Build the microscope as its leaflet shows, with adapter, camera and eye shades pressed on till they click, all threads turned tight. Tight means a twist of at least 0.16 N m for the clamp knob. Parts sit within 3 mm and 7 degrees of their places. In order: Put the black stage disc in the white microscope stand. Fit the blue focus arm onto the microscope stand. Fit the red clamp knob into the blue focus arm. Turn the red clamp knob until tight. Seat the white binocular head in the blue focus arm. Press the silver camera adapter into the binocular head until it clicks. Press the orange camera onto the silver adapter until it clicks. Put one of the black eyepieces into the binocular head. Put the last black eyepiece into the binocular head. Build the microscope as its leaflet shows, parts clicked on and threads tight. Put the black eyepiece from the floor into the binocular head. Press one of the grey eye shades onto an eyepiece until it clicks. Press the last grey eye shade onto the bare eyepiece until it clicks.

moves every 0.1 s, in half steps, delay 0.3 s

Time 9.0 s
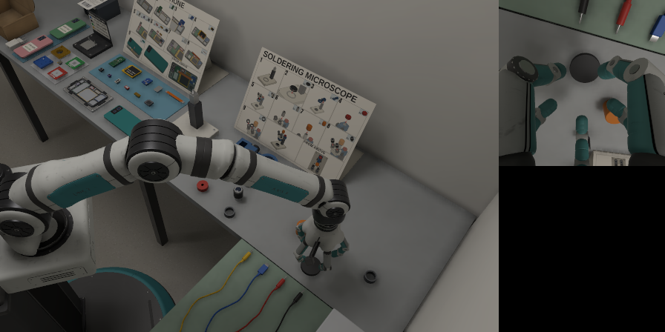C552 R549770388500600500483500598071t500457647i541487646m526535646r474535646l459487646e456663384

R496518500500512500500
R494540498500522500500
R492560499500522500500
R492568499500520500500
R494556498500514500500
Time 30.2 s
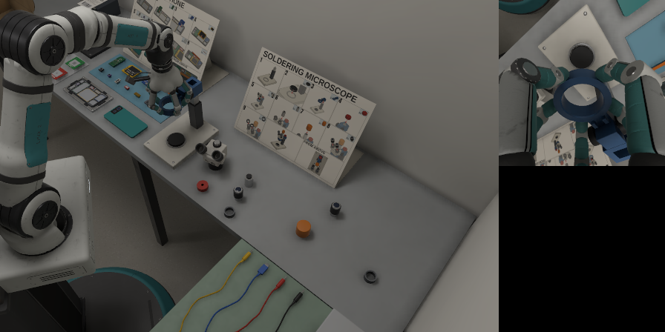C552 R440744500501600501565498576063t500462645i537488646m524532646r476532646l463489646e399630421

R498506498
R498506498
R500506498
R500506498
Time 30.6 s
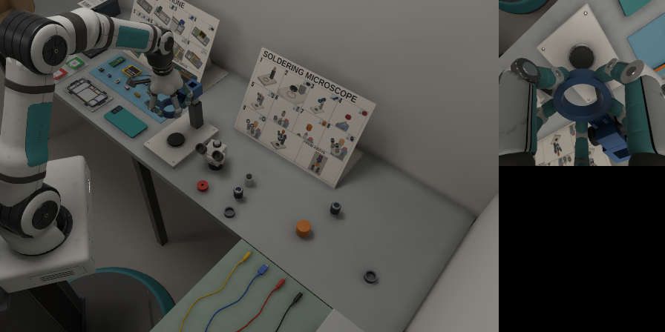C552 R440747500501600501565498576063t500462645i537488646m524532646r476532646l463489646e400630422

R500508498
R500508498
R500508498
R500508498
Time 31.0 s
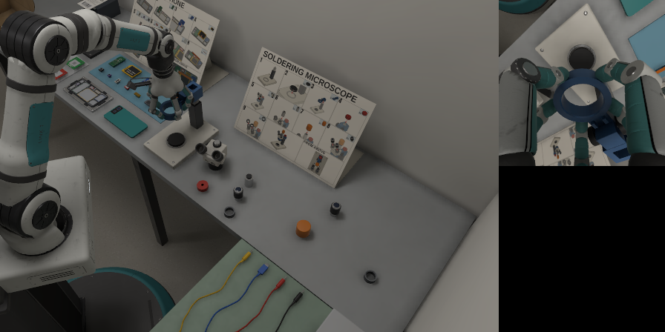C552 R440749500501600501565498576063t500462645i537488646m524532646r476532646l463489646e400631423

R498508498
R498506498
R500506498
R500506498
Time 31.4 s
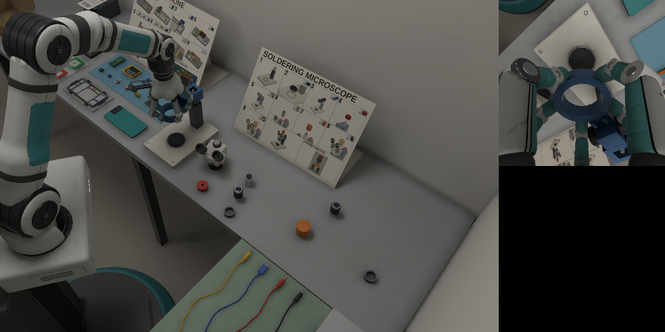C552 R440752500501600501565498576063t500462645i537488646m524532646r476532646l463489646e401632424

R500506498
R500508498
R500506498
hold
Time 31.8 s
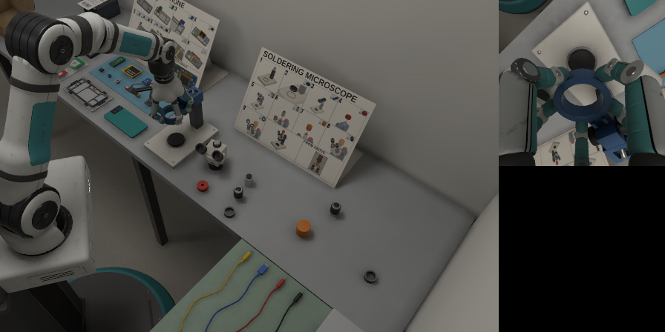C552 R440754500501600501565498576063t500462645i537488646m524532646r476532646l463489646e401632425

R498500498
hold
R500500498
R500496498502500500500
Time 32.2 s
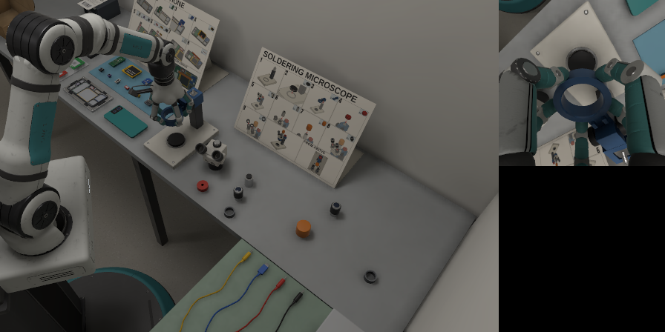C552 R440756500502600502565498576063t500462645i537488646m524532646r476532646l463489646e402633426

hold
hold
hold
hold
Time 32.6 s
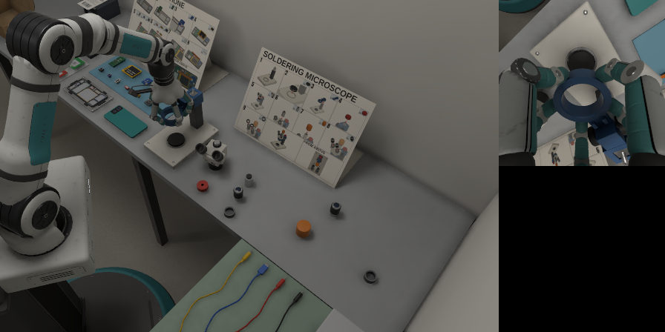C552 R440756500502600502565497576063t500462645i537488646m524532646r476532646l463489646e402633425

Rt500532484m469463470r530463470
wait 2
R500498498t500527488i463512479m474468478r525468478l537511479
Rt500511497i484505495m489486495r511487495l516505495
Rt500499500i500500501m500500501r500500501l500500501
Rm500501500r500501500
Ri500500499l500500499
Rt500500499m500500499r500500499l500500499
Rt500498499i501500499m501501499r499501499l498500499
Rt500495500i505498500m502504500r497504500l494498500
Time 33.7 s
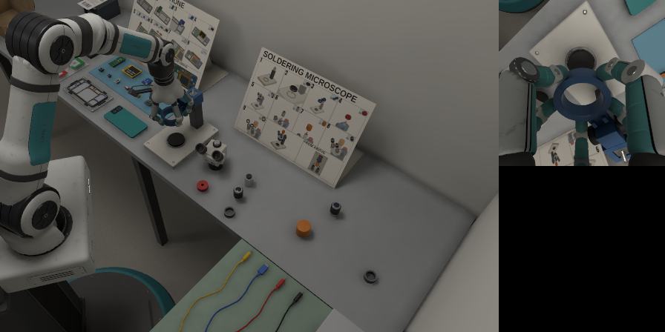C552 R440756501502600503565497576067t500460646i539487647m525533647r475533647l461488647e402633425

Rt500494501i506498500m502505500r497505500l493498500
Rl496498500
R498496498i502499501r500502501l499499501
R498484498498500500500
R500468496
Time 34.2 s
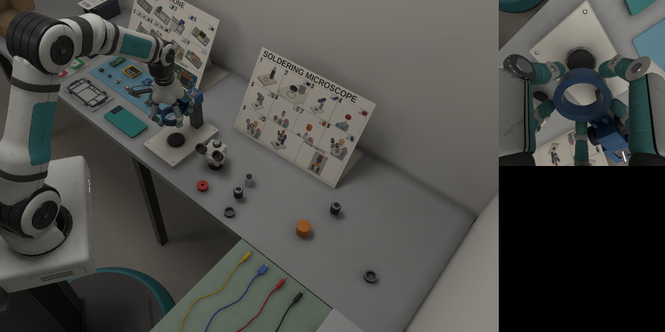C552 R440756500502600503565497576077t500454646i544486646m528537646r472538646l455486646e402633425

R500452496
R499442492500498500500
R508454475502496500500
R521476454502494500500
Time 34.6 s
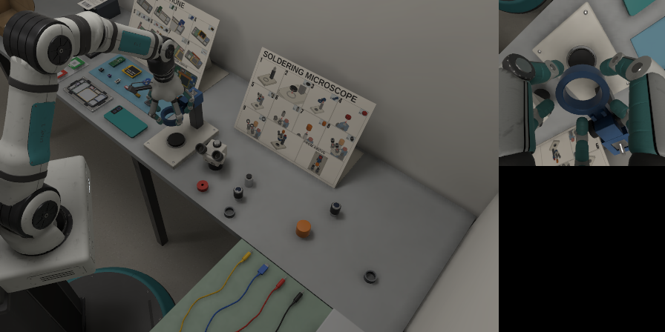C552 R440753500502600502565498576079t500453646i546485647m528539646r472539647l455485647e401632424

R530500440504492498500
R533514435504490498500
R526516446502490498500
R517512463502494498500
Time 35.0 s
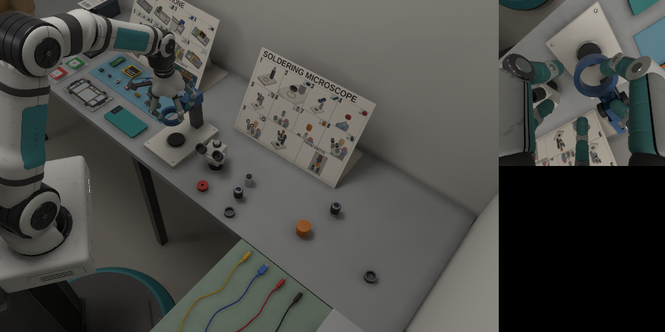C552 R442744495502600503563497578079t500453646i545485647m528539646r472539647l455485647e399628417

R509506481
hold
R500498498
hold
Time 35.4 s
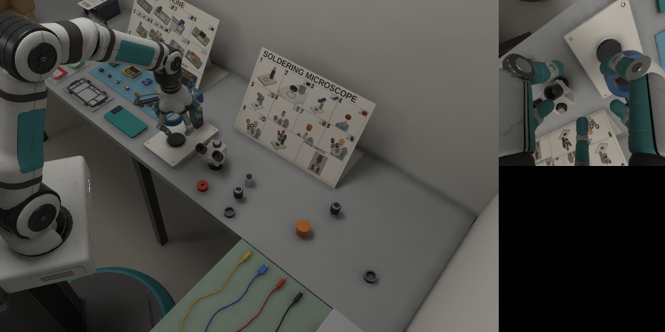C552 R449747484503600506557494582079t500453646i545485647m528539646r472539647l455485647e400626412

R500498494t500501501i498501500m500499501r501498500l502501500
R505506482502498500500t500504501i495502500m497496501r503495500l505502500
R514514467502494498500t500508500i492503500m495494500r505493500l508503500
R526524444504490498500t500510500i490503500m494492500r506491500l510503500
R537532425506488498500t500506500i494502500m497495500r503495500l505502500
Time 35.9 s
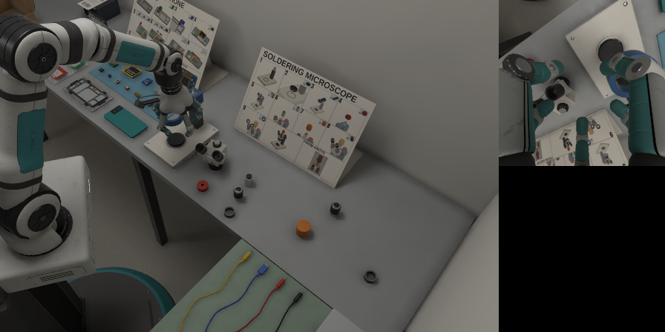C552 R449748484503600505557494582079t500453647i545485647m528539646r473539647l455485647e400626412

R540538413506488496500t500505500i495502500m497495500r503496500l505501500
R542542413504486496500t500503499i496501499m497496499r503496499l504501499
R540546419504488496500t500509497i488504496m493490496r508489496l512504496
R537550429504490496500t500501500i499500500m499499500r500499500l501500500
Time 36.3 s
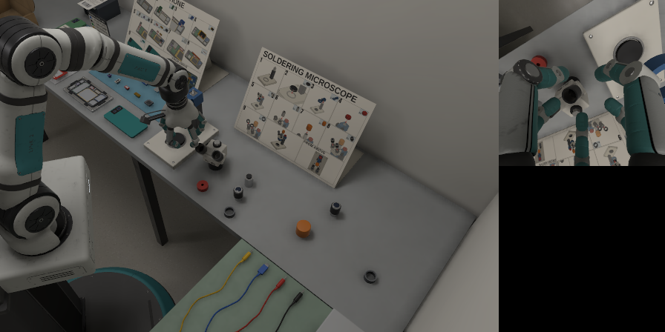C552 R455753473504600509552491585060t500462647i536488647m523532647r478530647l464489647e402625408

R523548454502492496500
R510540477
R501522492
R500506496500500500500
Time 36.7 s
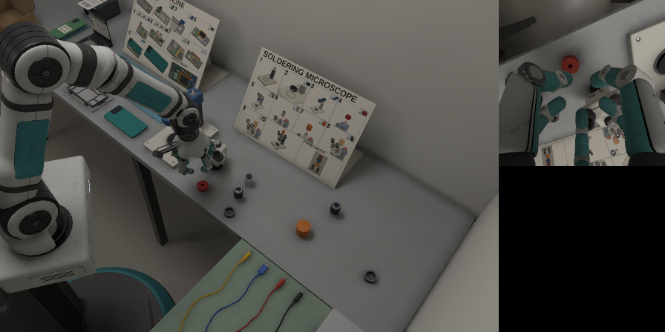C552 R464763455506599513543486589045t500469645i528491645m518525645r483523645l472491645e407625404

Rr500501500l499500500
hold
hold
R497508492
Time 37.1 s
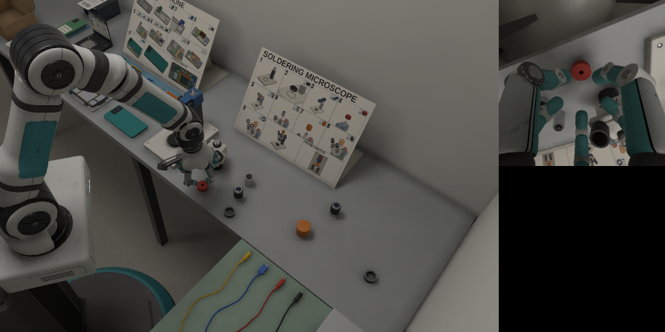C552 R465769453506599513541486590053t500466647i532489647m520528647r480527647l468489647e411627406

R495518484
R495534492
R498546506
R501554510
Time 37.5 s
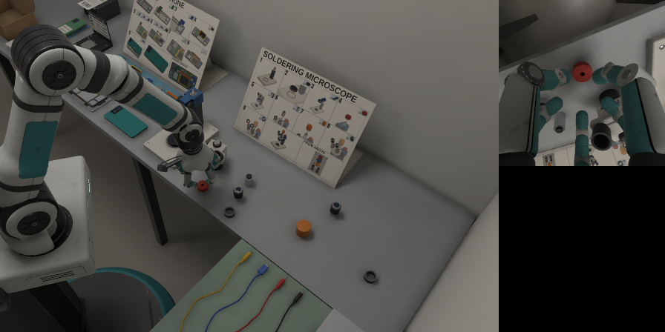C552 R465771452506599513542486590053t500466647i532489647m520528647r480528647l467489647e412628406

R500554504
R500544498
R498528496
R498512498
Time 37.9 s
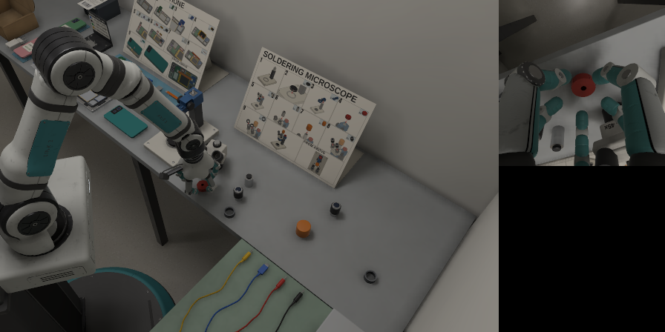C552 R465781453506599512542486590053t500466647i532489647m520528647r480528647l467489647e418632411

hold
R500498498
hold
Rt500502500i498501500m499499500r501498500l501501500
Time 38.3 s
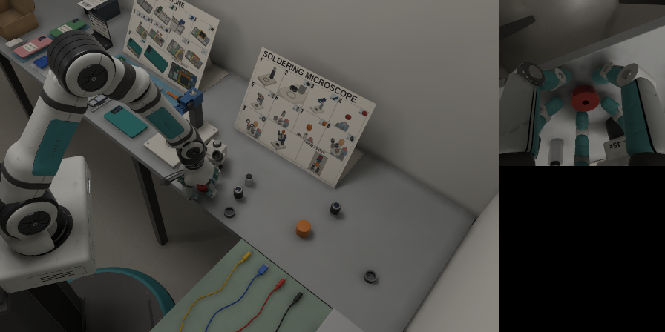C552 R465787453506599513542486590053t500466647i532489647m520528647r480528647l467489647e422636414

Rt500505500i495502500m497496500r503496500l505502500
Rt500505500r503496500
Rt500505500i495502500m497496500r503495500l505501500
Rt500505500i495502500m497496500r503495500l505501500
Rt500505500i495501500m497496500r503495500l505501500
Rt500505500i495501500m497496500r504495500l505502500
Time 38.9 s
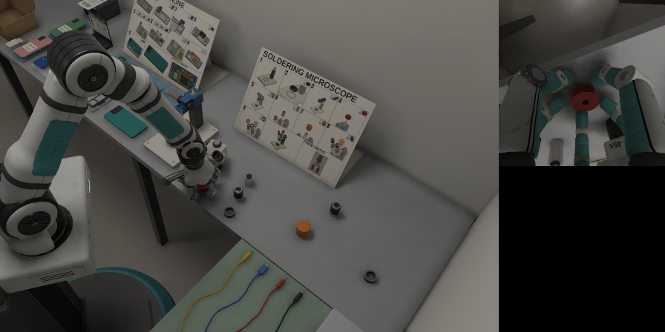C552 R465787453506599513542486590046t500470647i529491647m518525647r482525647l470491647e422636414

Rt500505500i494502500m497495500r504495500l505502500
Rt500505500i499501500m499499500r501500500l505502500
Rt500502499i496502498m498497498r504497498l503501499
Rt500506496i489504494m493491495r508490494l509503495
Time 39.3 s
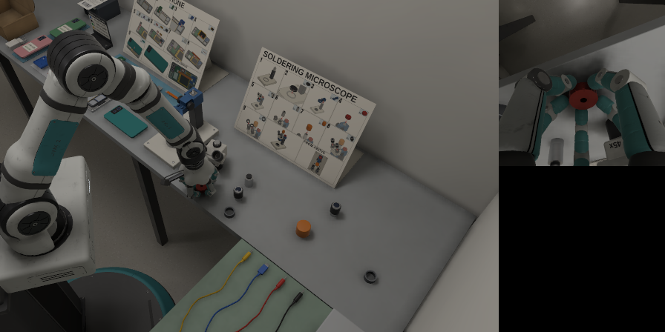C552 R465787453506599513542486590035t500476647i524492647m516521647r484520647l476492647e422636414

Rt500510494i482506491m489485491r512484490l516504491
R498496498t500513493i480507489m487483489r514482488l518505490
R498482498t500512494m488484490r514484489
R496464498500498500500
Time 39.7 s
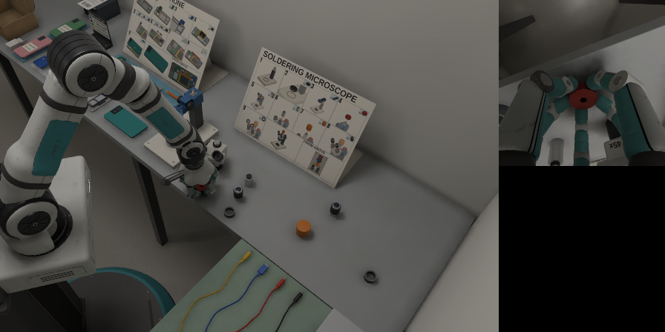C552 R465787453506599513542486590031t500478646i523492647m515520647r485519647l478493647e422636414

R478446500498480498500
R456434499496460496500
R436430503492440497500
R426434505490426497500
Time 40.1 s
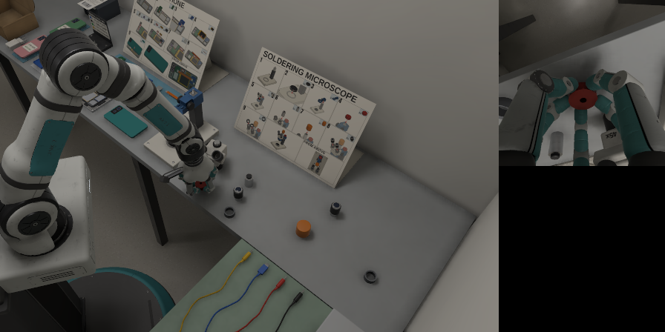C552 R464782453506599513539486591030t500479646i522492647m514519646r485518647l479493646e419634412

R433442519492418497500
R450448534492416499500
R469452548492416499500
R485454563492418501500
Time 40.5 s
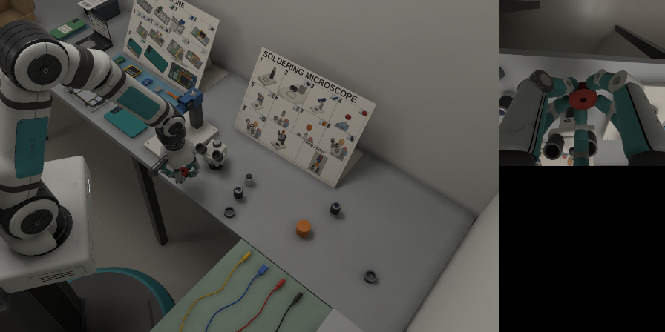C552 R450768454504600509492491599030t500479646i522492647m514519646r485518647l479493646e405625406

R497458574494418500500
R508460582494418502500
R516462585494418502500
R521462591496418502500
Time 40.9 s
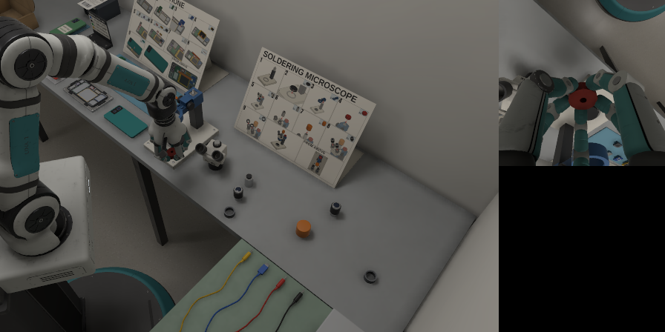C552 R444757466501600504434497575030t500479646i522492647m514519646r485518647l479493646e399623405

R523462593498416504500i482508490r514485490
R523464593498416506500
R523464595498418506500
R523464595498418506500
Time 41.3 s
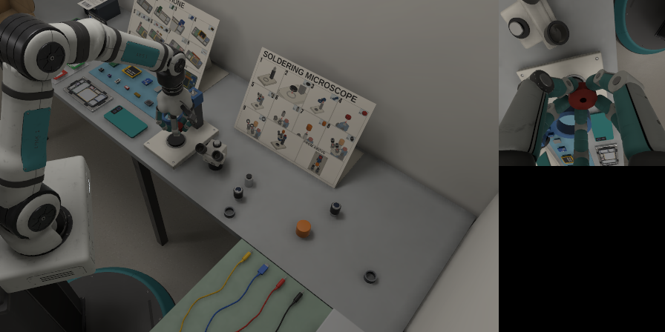C552 R448749486498600499403498522030t500479646i522492647m514519646r485518647l479493646e402627415

R521466589500420506500
R518470581500426506500
R514480561500444506500
R511492541502462504500
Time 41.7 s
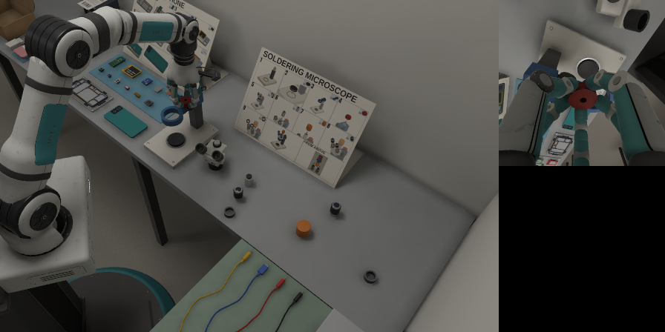C552 R453742507494600495408493461030t500479646i522492647m514519646r485518647l479493646e408637428

R505496520502480502500
R500496504r515486489
R498498498502500500500
R498498498
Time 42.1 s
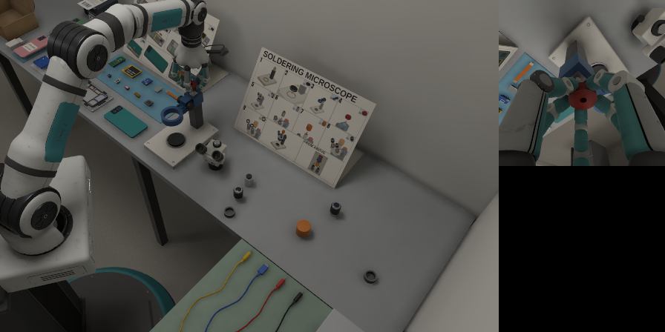C552 R456739519493599492430489429030t500479646i522492647m514519646r485518647l479493646e412647438

hold
R500502500498500502500
R500506502496500502500
R502508502496500502500
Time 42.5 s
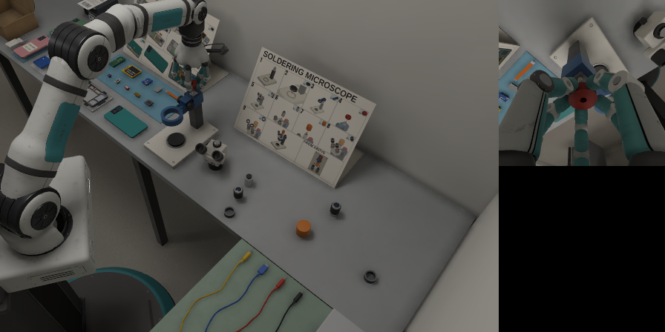C552 R456739520493599493431490429030t500479646i522492647m515519646r486518647l479493646e412647439

R500508500498500502500i482509489r515486490
R498510498
R498508498
R498508498
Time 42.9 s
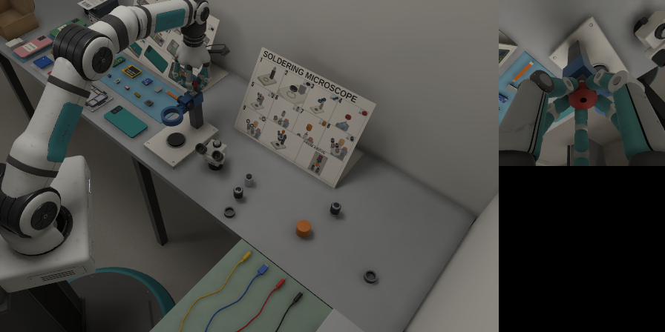C552 R457741520491599490431487429030t500479646i522492647m515519646r486518647l479493646e413650441

R498510498
R498510498
R498510498
R498506498
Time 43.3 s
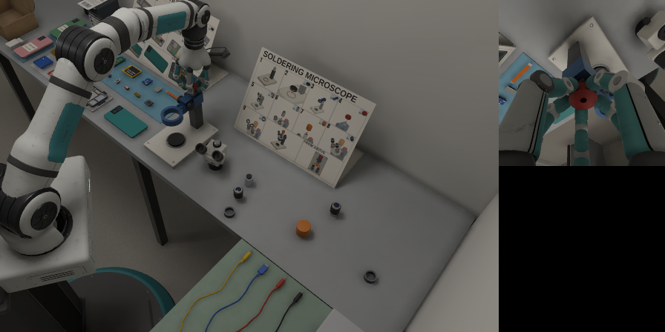C552 R457743520491599490431486429030t500479646i522492647m515519646r486519647l479493646e414651441

R498498498
hold
hold
hold
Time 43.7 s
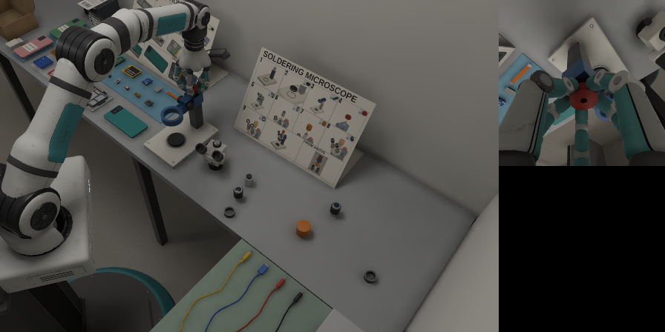C552 R457744520491599490431487429030t500479646i522492646m515520647r486519647l479494646e414652442

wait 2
Rt500509496i486508492m490488492r512488492l514503493
Rt500503499i494503498m496495498r505495498l505501498
Rt500499500i500499500m500500501r500501500l499500500
Rm500501500
Ri500500499m500500499r500500499
Rt500499499i500500499m500500499r500500499l499500499
Rt500497500i502500500m501502500r499502500l498499500
Rt500493500i505499500m503504500r497505500l494498500
Ri506499500
Ri503499500m501502500r498503500
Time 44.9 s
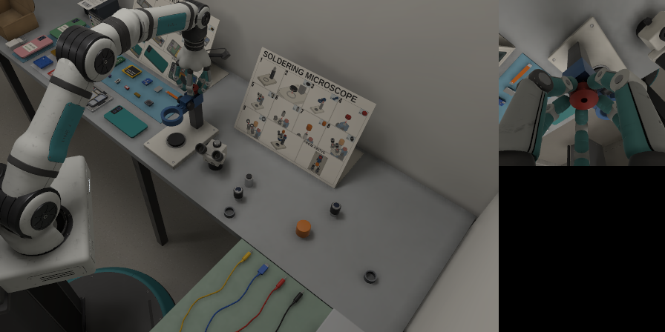C552 R457744520491599490431486429034t500477646i524491647m516522647r485520647l478493646e414651442

Rt500499501i501500500m499500500r500501500
R498496496506500496500i499500500
R496496494511498489500
R496496494513498487500
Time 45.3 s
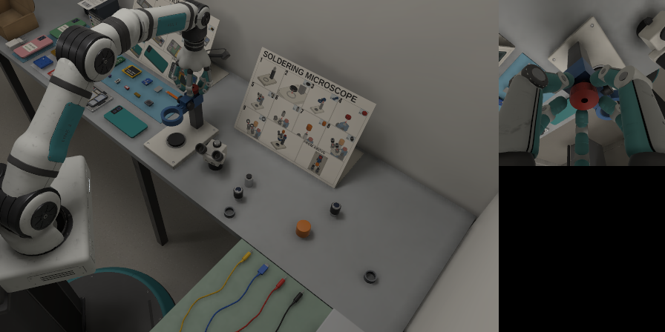C552 R457744520491599490431486429045t500470646i529490647m519525647r482525647l472492646e414651442

R498498494513498489500r500499500
R500498494510498493500
hold
R500498498500500498500
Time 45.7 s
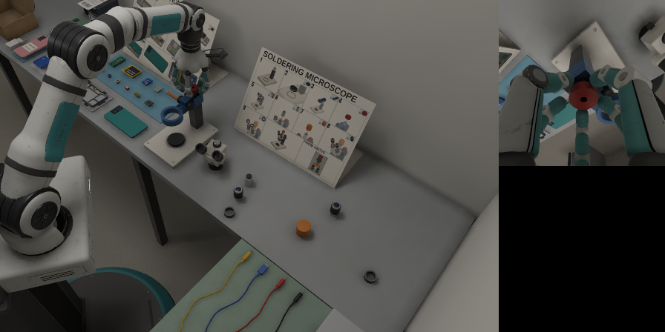C552 R456744520497600497431495428044t500470647i529490647m518525647r482525647l472491646e411646438

R498498498
hold
hold
hold
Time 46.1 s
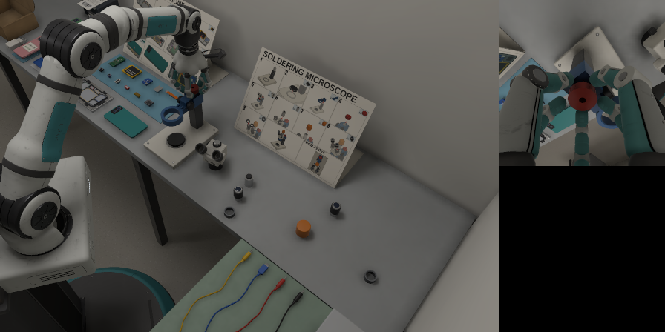C552 R456744520500600501432500427044t500470647i528490647m518524647r482524647l472491646e410644436

R500498498500502500500t500504500i497501500m498497500r502497500l502500501
R500500498500504500500t500506500i495502500m497495500r503495500l504501501
R498500498500504500500t500506500m497495500r504495500l504501500
R498498498500510500500t500506500i495502500m496495500r504495500l506502500
R498496498502546500500t500506500i499500500m499499500r504495500l506502500
